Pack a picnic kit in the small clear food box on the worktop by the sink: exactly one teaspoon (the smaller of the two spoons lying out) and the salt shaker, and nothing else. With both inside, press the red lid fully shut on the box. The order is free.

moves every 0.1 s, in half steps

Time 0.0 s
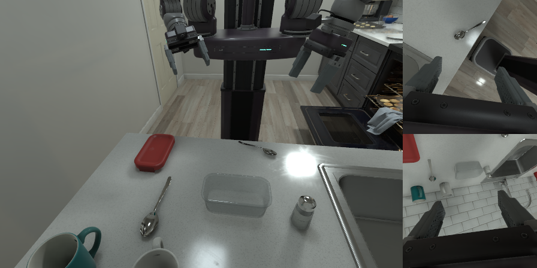C535 R490547401528560425596486525094e481445456 L568557381467595500479493598094e589448424

R500498502 L500498502
R500504502 L500504502
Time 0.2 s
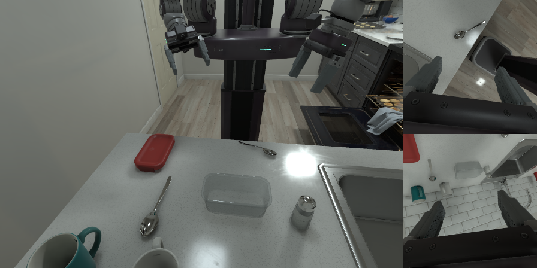C535 R490547401528560425596486525094e481445456 L568557381467595500479493598094e589448424

R500516502e500518500 L500516502e500518500
R500532502e500534500 L500534502e500534500
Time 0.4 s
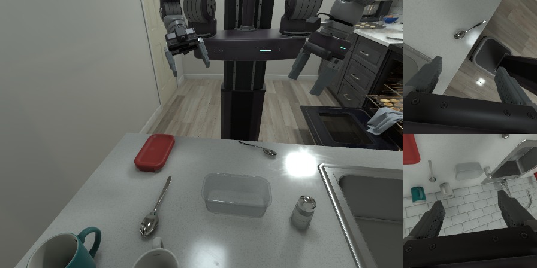C535 R490550401528560425596486525094e481447456 L568559381467595500479493598094e589450424

R502548502e498548496 L500548502e500546498
R502552502e493552492 L502552502e500548494
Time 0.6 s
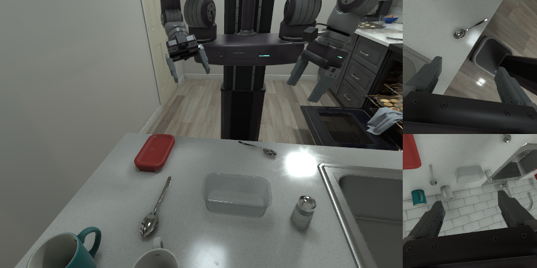C535 R490554401528560425596486525094e481452455 L568563381467595500479493598094e589454424

R500548502e498548496 L502548502e500546498
R500544502e500544500 L500542502e500544502
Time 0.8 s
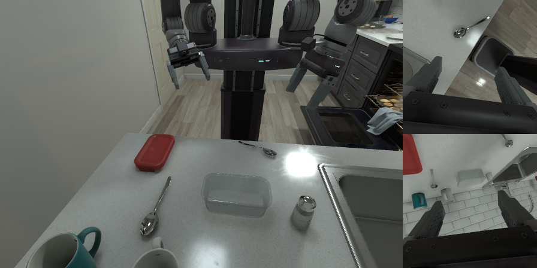C535 R490561401528560425596486525094e480457455 L568570381467595500479493598094e589459423

R500542502e500544500 L500542502e500544502
R500538502e504540504 L500538502e500542504
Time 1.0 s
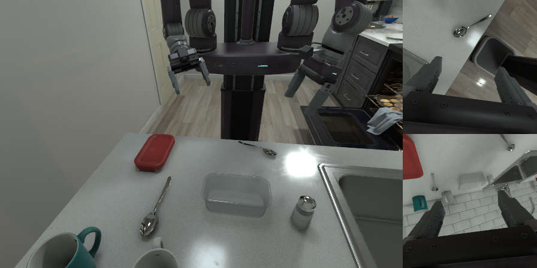C535 R490565401528560425596486525094e480462454 L568574381467595500479493598094e589464423

R500524502e509530513 L500526502e501534508
hold
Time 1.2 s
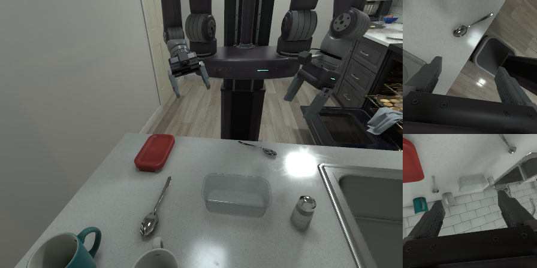C535 R490567401528560425596486525094e481465456 L568577381467595500479493598094e589468424

hold
L502498502
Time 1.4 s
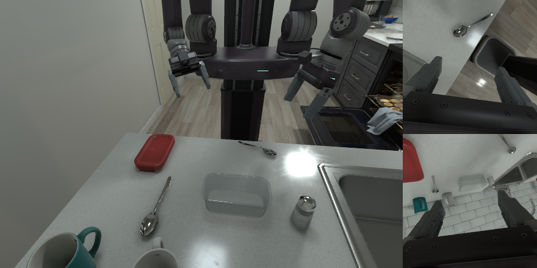C535 R490567401528560425596486525094e482465456 L568577381467595500479493598094e589468424

hold
hold
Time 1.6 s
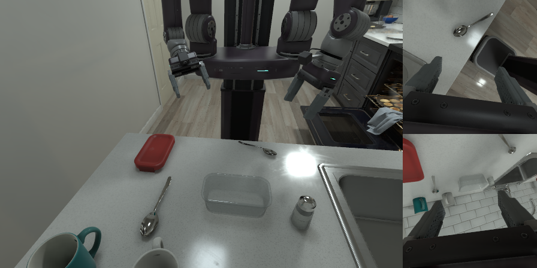C535 R490567401528560425596486525094e482465456 L568577381467595500479493598094e589468424

R531512488505490508500
R562522474511480515460
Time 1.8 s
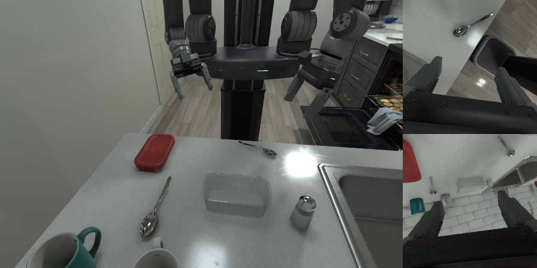C535 R494569399529562427595489529094e483465455 L568577381468595500479493598094e589468424

R588530464515472519460
R594534460515470519460
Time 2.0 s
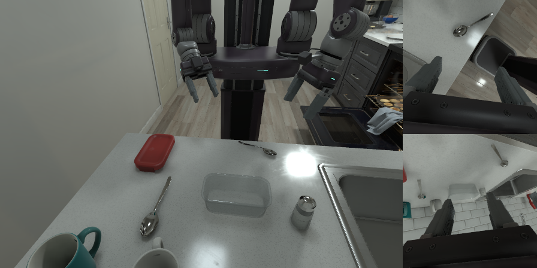C535 R503572395531568434592494538049e488466451 L568577381468595500479493598094e589468424

R596542460513470519490
R594546462513470517500
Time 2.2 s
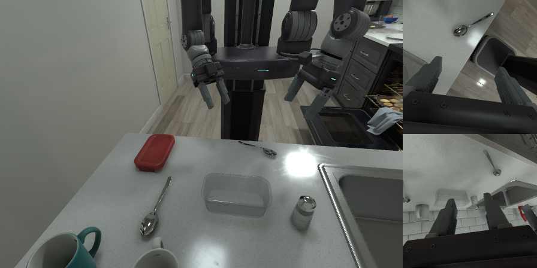C535 R513577390533574441588498547048e494468446 L568577381467595500479493598094e589468424

R592550464513468515500
R588556464513466513500
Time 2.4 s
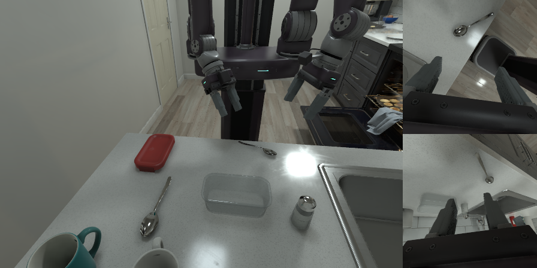C535 R520581387535577447584499554048e499471440 L568577381468595500479493598094e589468424

R582566465513464513500
R574572469513464513500
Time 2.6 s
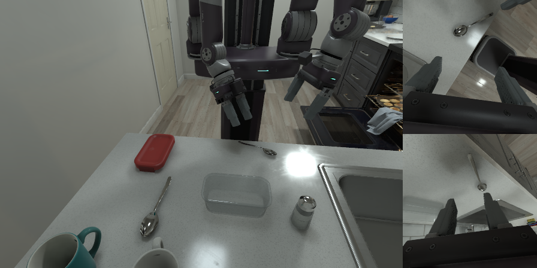C535 R531590382537582457575501566048e504476432 L568577381467595500479493598094e589468424

R555568480513466511500
R535556490511472509500
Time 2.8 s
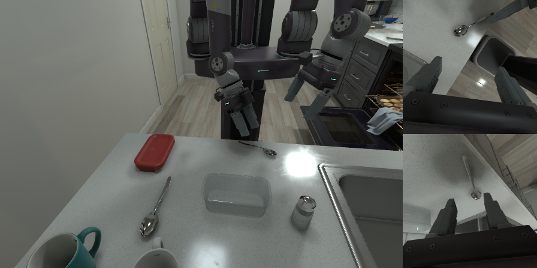C535 R536597380538586466567500575048e508481425 L568577381467595500479493598094e589468424

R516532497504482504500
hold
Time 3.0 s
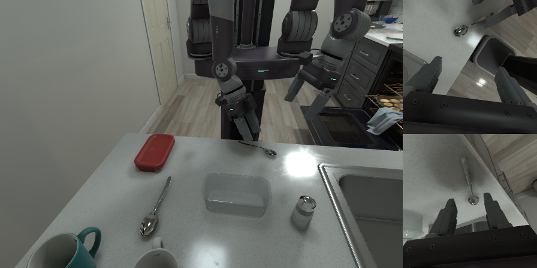C535 R538600380539587469563500578048e510485422 L568577381467595500479493598094e589468424

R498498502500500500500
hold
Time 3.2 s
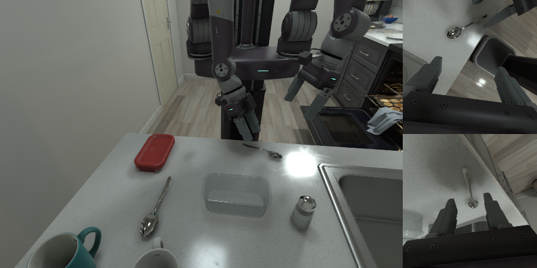C535 R537599380539587469563500578048e510485422 L568577381467595500479493598094e589468424

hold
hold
